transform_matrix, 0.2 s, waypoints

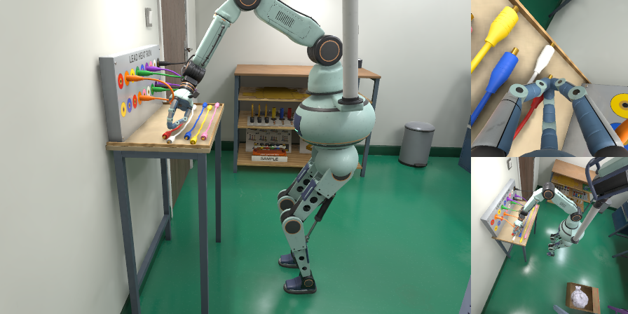R 562 252 872, 25 70 -67, 93 2 37, 0, tips 0 -5 147, 3 4 148, -7 3 148. Base. Camera 273 1530 1245, 4 -93 -36, -100 -4 1
matrix: -0.272 0.930 0.245 0.562 0.714 0.024 0.699 0.252 0.645 0.366 -0.671 0.872; gripper: 0.000; thumb: 0.000 -0.005 0.147; index: 0.003 0.004 0.148; middle: -0.007 0.003 0.148
base: 0.000 0.000 0.000

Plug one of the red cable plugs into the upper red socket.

matrix: -0.273 0.931 0.242 0.547 0.714 0.028 0.699 0.255 0.644 0.364 -0.673 0.872; gripper: 0.046; thumb: 0.000 0.023 0.127; index: -0.032 -0.018 0.115; middle: 0.029 -0.017 0.116
